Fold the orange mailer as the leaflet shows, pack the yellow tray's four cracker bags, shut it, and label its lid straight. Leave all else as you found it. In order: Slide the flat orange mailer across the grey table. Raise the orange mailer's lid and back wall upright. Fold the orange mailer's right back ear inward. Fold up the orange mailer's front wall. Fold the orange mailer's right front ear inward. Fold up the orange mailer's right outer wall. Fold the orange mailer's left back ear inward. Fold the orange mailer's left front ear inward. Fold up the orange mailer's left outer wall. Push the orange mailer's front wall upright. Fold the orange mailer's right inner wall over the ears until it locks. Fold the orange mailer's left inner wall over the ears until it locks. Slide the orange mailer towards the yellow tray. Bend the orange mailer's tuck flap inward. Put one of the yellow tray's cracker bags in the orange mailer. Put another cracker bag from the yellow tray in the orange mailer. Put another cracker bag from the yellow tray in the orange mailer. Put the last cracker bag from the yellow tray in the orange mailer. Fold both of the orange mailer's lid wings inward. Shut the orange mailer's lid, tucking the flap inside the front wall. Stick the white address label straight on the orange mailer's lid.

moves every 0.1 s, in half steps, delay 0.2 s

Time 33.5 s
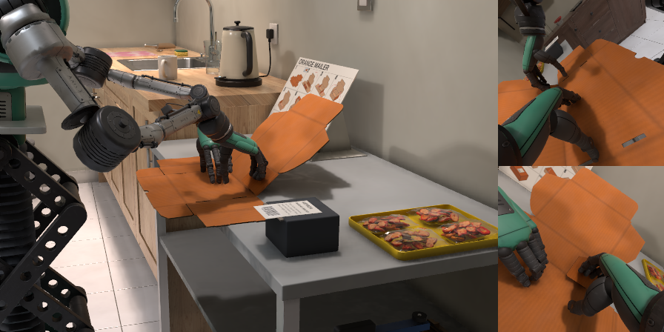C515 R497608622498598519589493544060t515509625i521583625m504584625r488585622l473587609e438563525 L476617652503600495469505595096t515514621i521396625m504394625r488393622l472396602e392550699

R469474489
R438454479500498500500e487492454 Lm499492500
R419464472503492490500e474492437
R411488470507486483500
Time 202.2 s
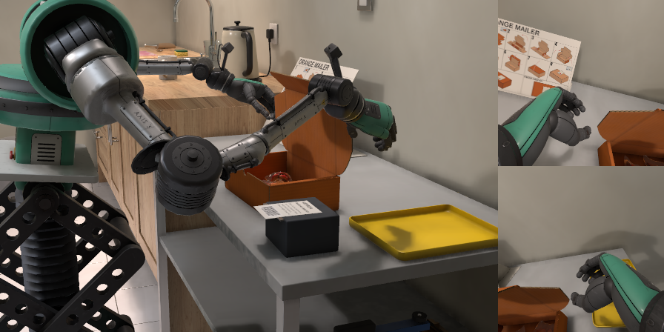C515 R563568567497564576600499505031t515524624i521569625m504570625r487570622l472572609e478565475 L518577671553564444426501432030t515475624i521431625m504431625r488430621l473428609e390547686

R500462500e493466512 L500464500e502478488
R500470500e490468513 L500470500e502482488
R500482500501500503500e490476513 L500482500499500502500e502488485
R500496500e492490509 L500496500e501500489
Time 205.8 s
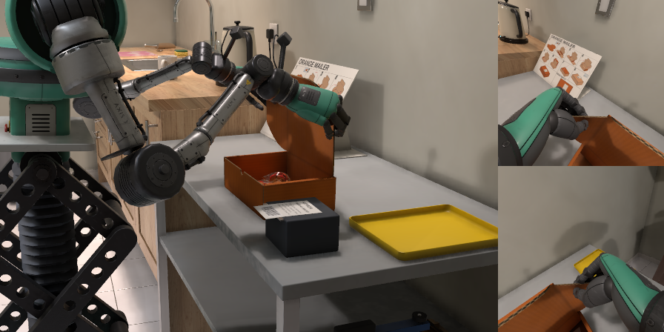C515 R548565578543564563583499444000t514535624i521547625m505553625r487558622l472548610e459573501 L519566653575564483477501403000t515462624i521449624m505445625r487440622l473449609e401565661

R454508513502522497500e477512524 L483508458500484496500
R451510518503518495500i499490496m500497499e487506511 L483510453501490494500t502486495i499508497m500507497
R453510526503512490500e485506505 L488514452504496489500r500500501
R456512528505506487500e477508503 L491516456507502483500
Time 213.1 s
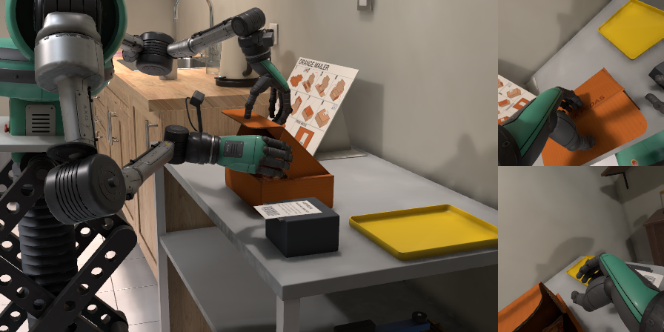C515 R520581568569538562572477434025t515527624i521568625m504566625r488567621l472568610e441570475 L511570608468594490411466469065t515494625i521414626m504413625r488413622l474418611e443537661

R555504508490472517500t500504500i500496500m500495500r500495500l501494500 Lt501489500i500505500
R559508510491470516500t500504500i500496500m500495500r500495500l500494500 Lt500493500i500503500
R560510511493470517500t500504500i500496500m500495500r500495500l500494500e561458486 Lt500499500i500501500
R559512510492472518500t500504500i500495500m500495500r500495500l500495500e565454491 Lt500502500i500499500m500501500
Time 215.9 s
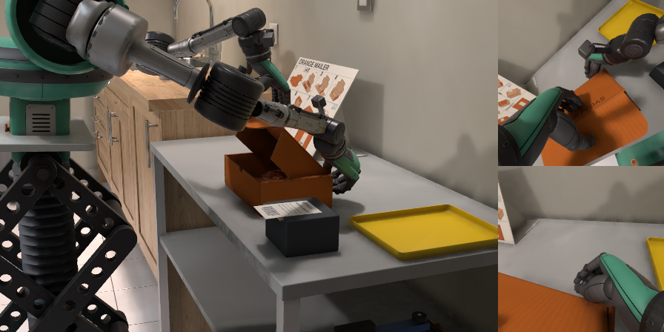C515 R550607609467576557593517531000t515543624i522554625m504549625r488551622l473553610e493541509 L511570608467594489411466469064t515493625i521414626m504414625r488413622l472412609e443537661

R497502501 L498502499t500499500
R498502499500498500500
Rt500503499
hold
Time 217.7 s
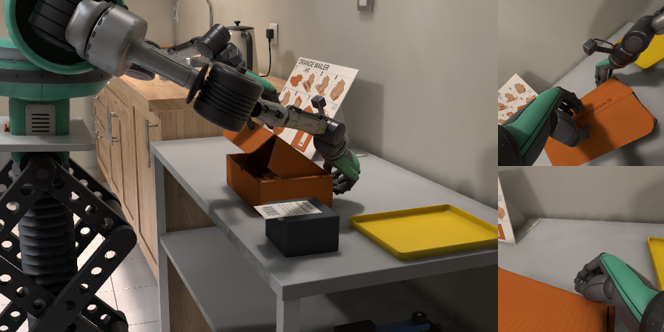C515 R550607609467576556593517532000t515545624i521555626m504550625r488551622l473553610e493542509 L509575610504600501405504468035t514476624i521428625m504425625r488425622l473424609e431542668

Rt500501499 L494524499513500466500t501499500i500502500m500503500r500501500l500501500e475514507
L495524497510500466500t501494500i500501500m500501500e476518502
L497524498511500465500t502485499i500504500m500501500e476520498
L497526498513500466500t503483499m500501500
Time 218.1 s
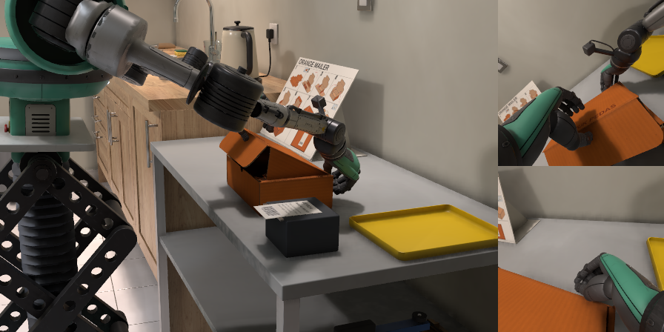C515 R550607609467576556593517532000t515545624i521555626m504550625r488551622l473553610e493542509 L508579610528595510410530470048t514487624i521425625m504424625r488424622l473422609e426545670

L498524499512500467500t504482498i500503499
L501516498507500479500t505485499i500501500r500503500l500503500
L504506500503500490500t505490499i500499500m500499500
Lm500499500
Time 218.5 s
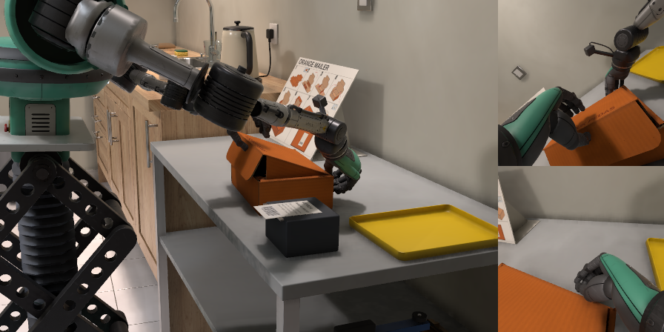C515 R551606608467575556593517532000t515546623i521555626m504550625r488551622l473553610e493541510 L507583609549585517419552473042t510484624i521429625m504426625r488426622l473424609e421549670

L509502500500500496500
hold
hold
L510494503
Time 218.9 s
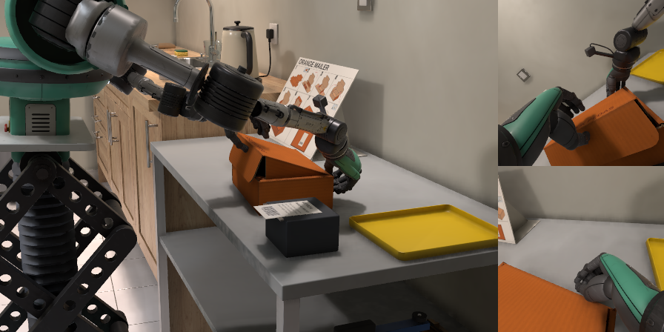C515 R551606608466575556593517532000t515546623i521555626m504550625r488551622l473553610e493541510 L507583609552583518421555474042t509483624i521428625m504425625r488429622l473427609e420550669

Rt500499500 L512484502
L517478503
Rm500499500 L519476504
R493506505500502500500i500497500 L520480505
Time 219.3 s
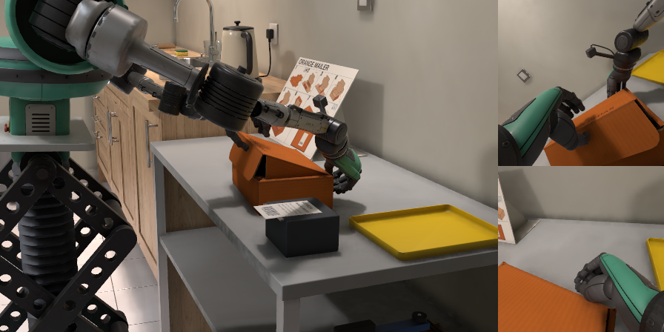C515 R551606608466575556593517532000t515546623i521555626m504550625r488551622l473553610e493541510 L507582609552583518421555474042t509484624i521428625m504425625r488429622l473427609e420550670

L520484505
Ri500497499 L520488505t507490500
L519494504
R493506505 L517500503
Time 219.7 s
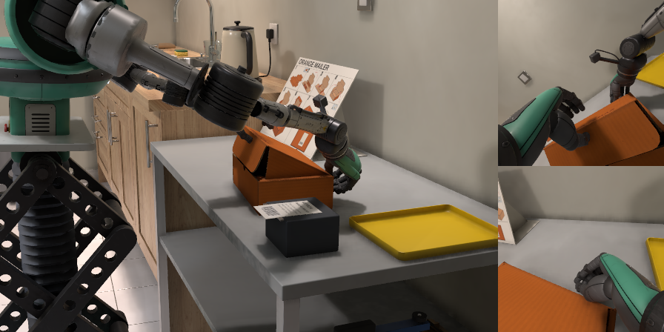C515 R551606608466575557593518532000t514546623i521555626m504551626r488551622l473553610e493541510 L509577610552583518421555474043t508485624i521428625m504425625r488429622l473427609e422548670

L515504502
L513504501
Ri500497499
Rt500498500
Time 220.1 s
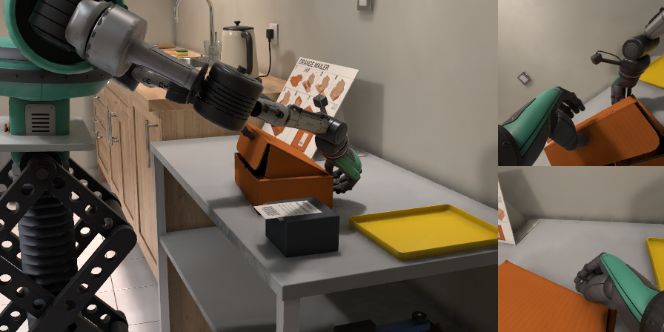C515 R551606608466575557593518532000t514547623i521556626m504551626r488551622l473553610e493541510 L511576610552583518421555474044t507485624i521428625m504425625r488429622l473427609e422548670

hold
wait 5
L513506501
L517508503
L518508501e508498498
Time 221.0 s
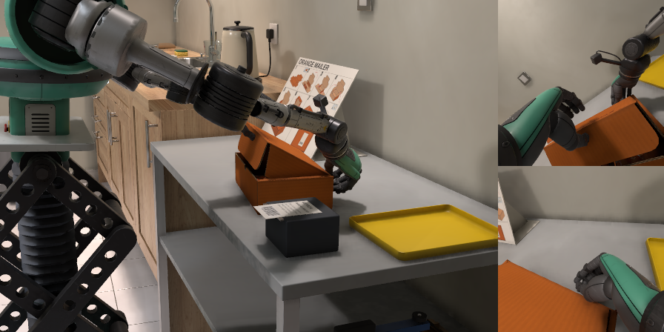C515 R551606608466575557593518532000t515547622i522556626m504551626r488551622l473553610e493541510 L511576610552583518421555474044t506485624i521428625m504425625r488429622l473427609e423548670

L516510500498500495500
L510516499500500491500
L504520498502500488500
L501522498503500483500
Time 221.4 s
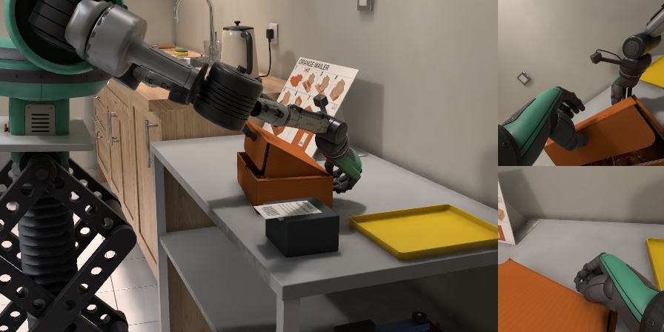C515 R551606608466575557593518532000t515547622i522556626m504551626r488551622l473553610e493541510 L513577611553583518421556474044t504485623i521428625m504425625r488429622l473427609e423547670

L501522498501500482500
L498522499503500483500
L497520498503500483500
L494520499503500483500
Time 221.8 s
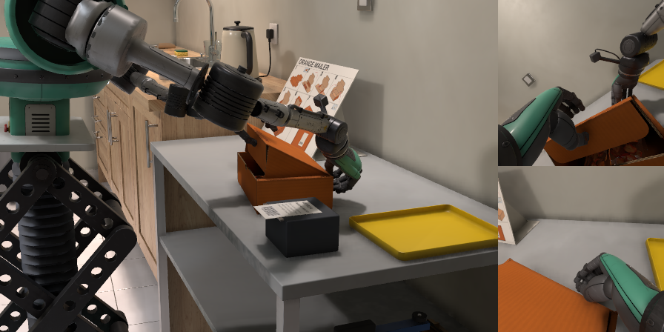C515 R551606608466575557593518532000t515547622i522556626m504551626r488551622l473553610e493541509 L511580610560578519426563475041t508483624i521428625m504425625r488429622l473427609e421550669

L492518498502500485500t504501501i500499501m500502500r500497500l499497500
Lt504503501
L501506498500500496500t504503501i500499500
L503502499l500499500
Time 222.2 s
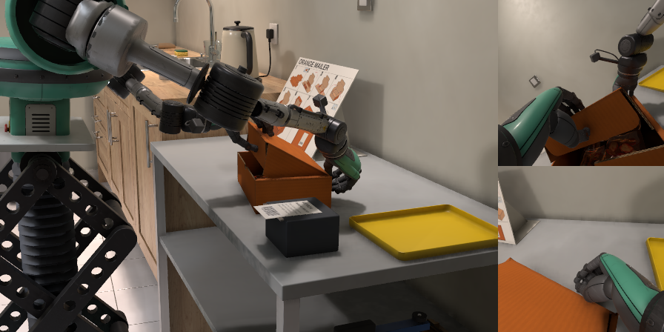C515 R551606609466575557593518532000t515546623i522555626m504551626r488551622l473553610e493541509 L510584610568571521434571476036t513477624i521428625m504425625r488428622l473427609e419553668

hold
L503500499502502501500t503501500i500499500m500499500r500499500l500499500
L504502500500510509500
L504502500498518520500t503501500i500499500l500499500
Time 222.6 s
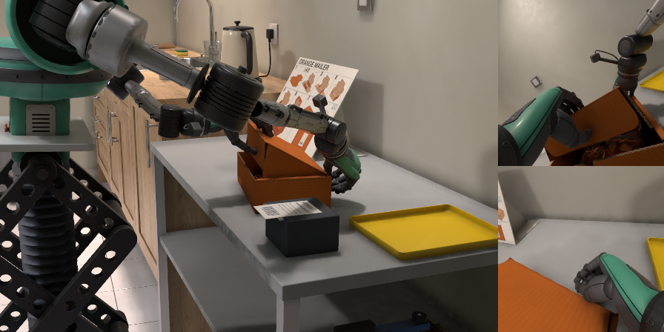C515 R551606609466575557593518532000t515545623i522555626m504551626r488551622l473553610e493541509 L510584610569569521435572476039t514481625i521427625m504427625r488426622l472424609e418553668

L503504502497522521500m500499500e495464529
L502508501497520517500i500499500r500499500l500499500
L496518500500512504500t502499500
L490526497502506492500i500499500m500499500r500499500l500498500
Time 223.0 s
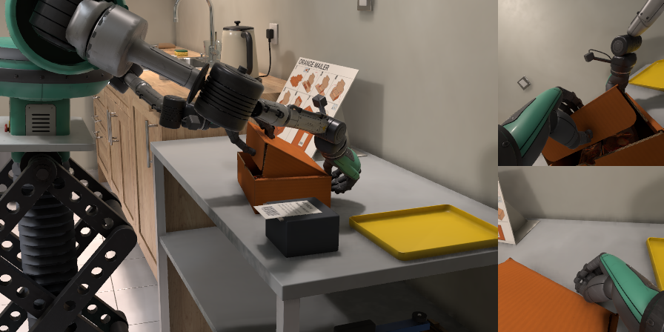C515 R551606609466575557593518532000t515545623i522555626m504550626r488551622l473553610e493541509 L510585610562577513425564484043t516483624i521425625m504425625r488425622l472423609e417548672

L489530496501502489500r500499500
L490528497501500489500t500498500
L494518499
Rt500501500 L498508499t500497500
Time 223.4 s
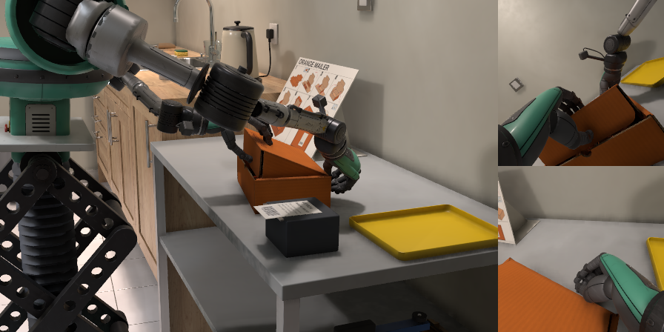C515 R550606609466575557593518532000t515545623i522555626m504550626r488551622l473553610e493541509 L508589609564576510425565488046t516484625i521423625m504423625r488424622l472421610e415548673

Lt500495500r500504500l500504500
Ri499497499 Lt500491499i500504500m500502500r500505500l500505500
hold
L502502501499500502500r500502499
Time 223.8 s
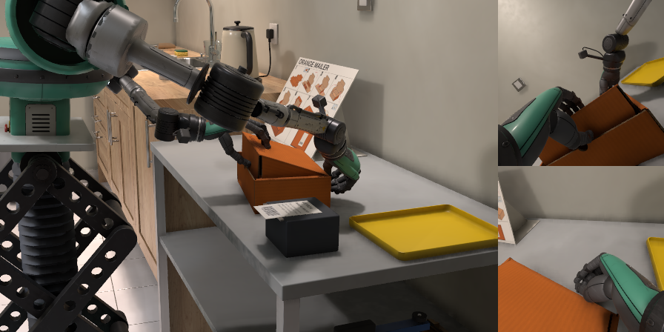C515 R550606609467575557593518532000t515545623i522555626m504550626r488551622l473553610e493541509 L507591609566574511427567488046t516484625i521423625m504423625r488424622l472422610e414550673

Ri500497499 L499504502498500512500t500492499m500503499
L495506504495500525500m500502499
L494508506496500532500t500496500i500502500m500501500r500501500
L495506504496500532500t500498500i500501500e513476510
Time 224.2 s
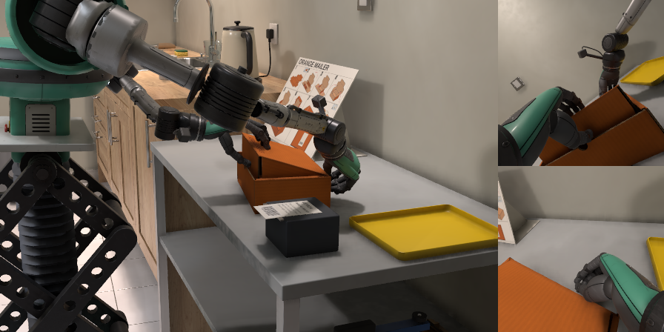C515 R550607609467575557593518532000t515545623i521555626m504550626r488551622l473553610e493542509 L507592609563577510424564488044t516482624i521424625m504423625r487426622l473426610e414549673

L496506502493500533500t500499500
R500500500t500501500 L497506501495500534500t499501500m500501500
L499508502495500534500t499503500i500500499r500497500l500495500
L500508500493500533500i500500499
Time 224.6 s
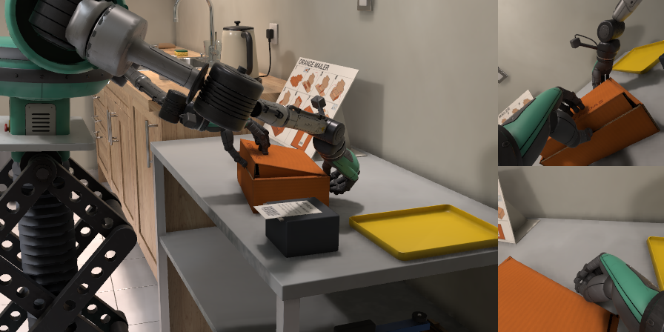C515 R550607609467575557593518532000t515545623i522555626m504550626r488551622l473553610e493541510 L505593610544590507411544486041t516480624i521424626m504423625r488427622l473426610e416545675

R505498498t500497500i500501500m500503500r500504500l499504500 L500508500494500527500i500499500m500502500
Rt500489500i500507500m500507500r500510500l500508500 Li500500501m500503500
Rt500484501i500509500m500511500l499511500
Ri499509500m500511500r500511500l500510500 L500500500m500504499
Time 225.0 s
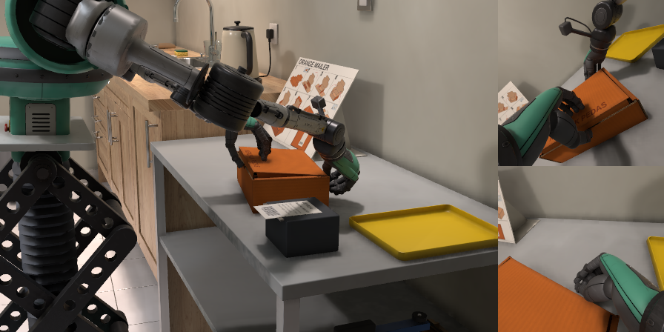C515 R550607609467575557593517531000t515544623i522555626m504551626r488552622l472554610e493542510 L504595610522597503404522485044t515482624i521424625m504422626r487424622l473421610e420542675

Rt500490501m500509500l501507500 L500498500
Rt500493500l501504500
Ri500501500 Lm500499501
Rt501497500 Lm500498501
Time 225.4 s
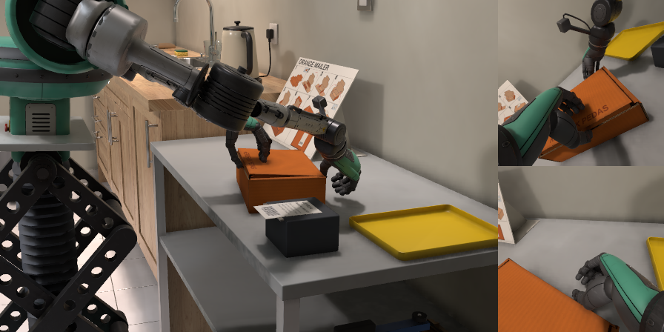C515 R551607609467575557593517532020t515529624i521564626m504563625r488564622l472566610e493542510 L504596610521598503403521485043t515483624i521424626m504426625r487424622l473421610e420542675

hold
L500500500499500502500t500499500
R503498499t501500501 L500502500499500506500
R505498498 L501502498500500509500
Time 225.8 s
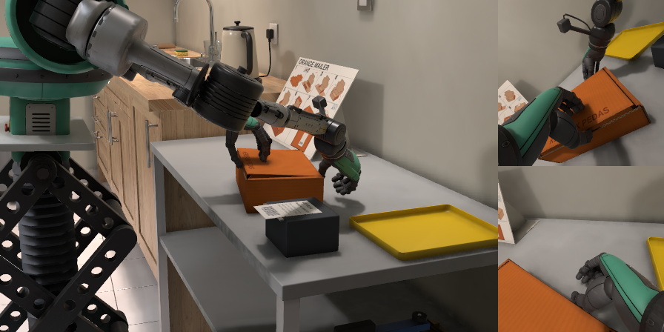C515 R551607609467575557593517532025t515526624i521565626m504566625r487566622l473567610e493542510 L504595610521598503403521485044t515483624i521424626m504424626r487424622l473421610e420542675

R505498498t500502500 L501504498500500512500
R507498499t500503500 L503510499497500517500
R513496498 L502516501495500525500
R515494497 L502514501495500525500
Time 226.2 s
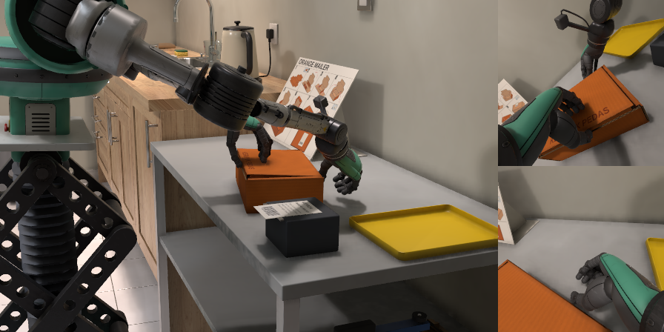C515 R551607608467575557593517531025t516526625i521565626m504566625r487566622l473567610e493541510 L504596610515599503402515485044t515483624i521424626m504424625r487424622l473421610e422541674

R516494495 L500508500498500515500
R514496496t499500500 L498504499m500501500
L498492499
L497486501
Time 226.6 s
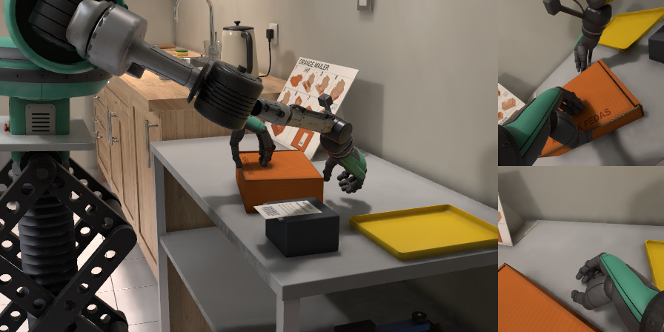C515 R554606608467575557593517532023t516528625i521565626m504566625r487566622l473567610e493541512 L504597610501600500401501485044t515482624i521424626m504424625r487424622l473421610e425540673

hold
hold
L500498500
Lm500499500
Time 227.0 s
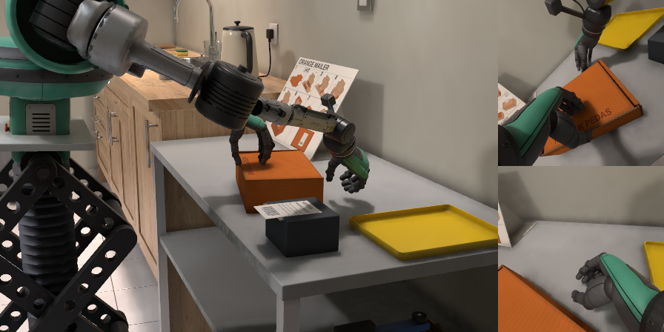C515 R555605608467575557593517532023t515528625i521565626m504566625r487566622l473567610e493541512 L504595610500600500401500485043t515482624i521424626m504424625r487424622l473421610e425540674

hold
L500498500
R500488500e491506504 L501488498e491508492
R502470501e478504510 L501472498501500498500e478516483
R500454500501500498500e472494514 L498458499e470512476
R497448498e471486515 L497450501e470506472
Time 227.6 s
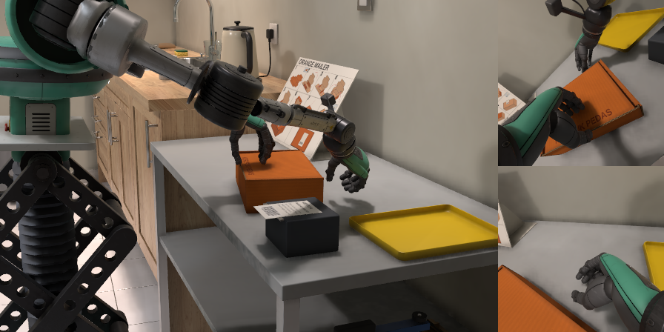C515 R555605608467575557593518531023t515528625i521565626m504566625r487566622l473567610e493542512 L504594610500600500401500485043t515482624i521424626m504424625r487424622l473421610e425540673

R496450500e473480519 L497450501e473498471
R500458500e476476523 L500456500e477494471
R500464500e476474526 L500462500e478496469
R499474502e478472531 L500474500e476498466
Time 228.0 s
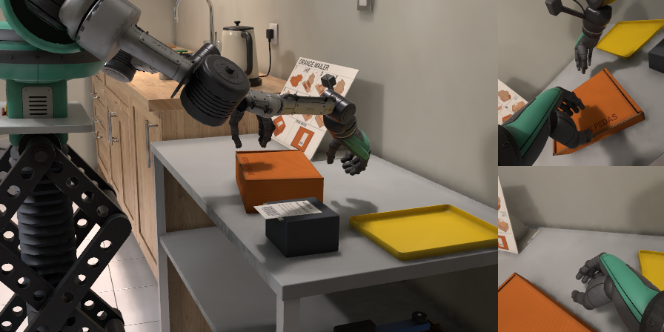C515 R555593608467575557593517532023t515528625i521565626m504566625r487566622l473567610e487539515 L504583610501600500401501485043t515482624i521424626m504424625r487424622l473421610e419541667

Re481484529 Le478508469
R498502499499500502500 L500500500500500500500
hold
hold
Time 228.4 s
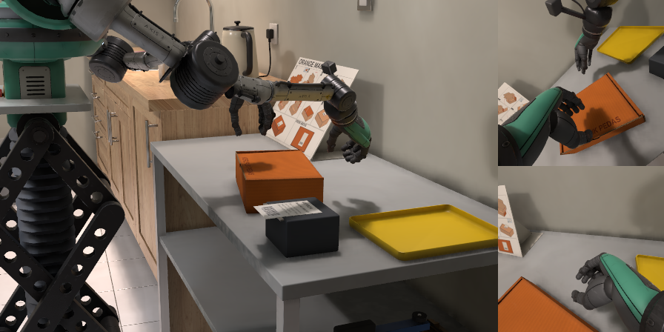C515 R555587608467575557593517532023t515528625i521565626m504566625r487566622l473567610e482533521 L504577610501600500401501485043t515482624i521424626m504424625r487424622l473421610e414541661

L500496500
R498496496499500497500 L501498503500502500500t500498500i500503500m500503500r500502500l500501500
R487490467496502491500 L509504526497510501500t500495500i500506500m500505500r500505500l500504500
R474488432493502484500 L520508550492520502500t500495500i500506500m500505500
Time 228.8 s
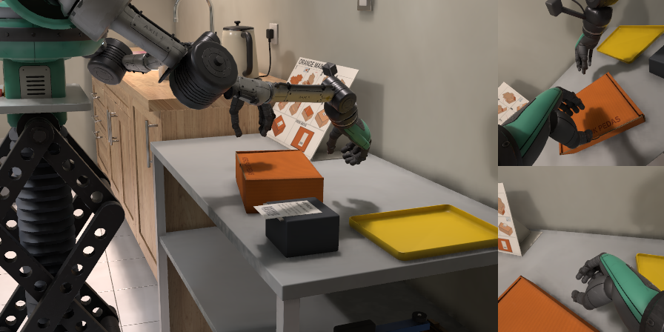C515 R555588608466575557593518532023t515528625i521565626m504566625r487566622l473567610e482534522 L504578610500600500401500485043t515482624i521424626m504424625r487424622l473421610e413542660

R463486412490504478500 L527512566490526501500t500495500i500507500m500505500r500505500l500504500
R457484406488504477500 L530512572488530500500t500496500i500507500m500505500r500505500l500504500
R450486405488504477500 L530514577487530502500t500496500i500507500m500505500r500505500l500504500
R447486408488504477500 L532514581488530500500t500495500i500507500m500505500r500505500l500504500
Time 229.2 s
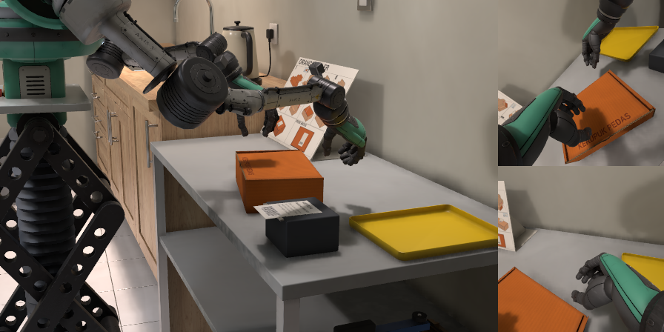C515 R551586595477581553595509529023t515528625i521565626m504566625r487566622l473567610e477541504 L508580619499600496400499498032t515477625i521431626m504429625r488429622l473425610e411538665

R441488409488502477500 L533514579488530500500t500495500i500507500m500505500r500505500l500505500
R440490411488502477500 L532514578488530500500t500495500i500507500m500505500r500505500l500505500
R437494412489504475500 L532514578490530501500t500495500i500507500m500506500r500505500l500505500
R434496414487504474500 L533514576490530501500t500495500i500507500m500506500r500505500l500505500
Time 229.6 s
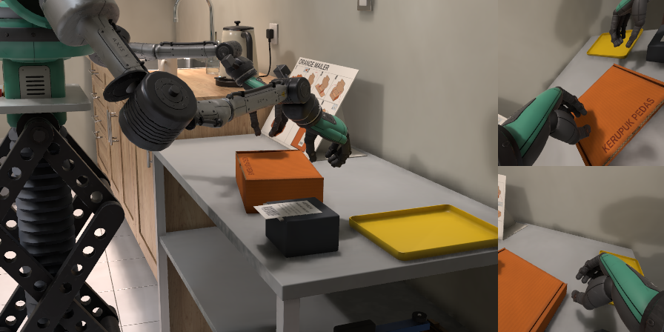C515 R540584575494589545597494525023t515528625i521565626m504566625r487566622l473567610e465543480 L515584635495599487402498521019t515472625i521440626m504435626r488435622l473430610e412532670

R430496417487504474500 L522510554491522500500t500495500i500506499m500506500r500505500l500506500
R426498419485504473500 L509504524496510500500t499495500m500506500r500505500l500506500
R422500423486504472500 Lt499495500m500506500r500505500l500506500
R420500427486504472500 Lt500495500m500505500r500505500l500506500
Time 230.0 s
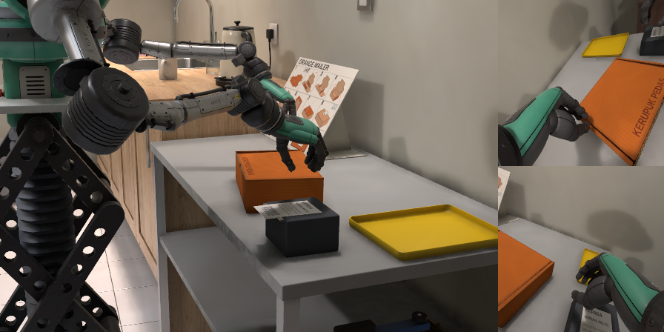C515 R527583556513592537595477523023t515528625i521565626m504566625r487566622l473567610e449538461 L521586650491598481408500540006t516466625i521448626m504443626r488441622l473437610e421530667

R417500428485504473500 Lt500494499r500505500l500506500
R416502429485506473500 Lt500497499i500501500m500501499r500503500
R416502434486506472500 Lt501490496i499505498m500503498
R413502434486506472500 Lt502480492i499511495m500506497
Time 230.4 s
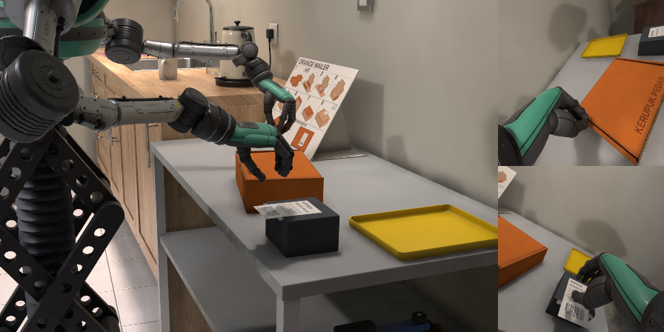C515 R510582539533591526589461524023t515528625i521565626m504566625r487566622l473567610e427531450 L521587651491598481409500541000t515461625i521449625m504449626r487448622l473445610e422530667

R433504448489504480500 Lt503480492i499511495
R468506475 Lt502490496i499507497m500502499
R495506493 Lt501500500i499502499m501500500
hold
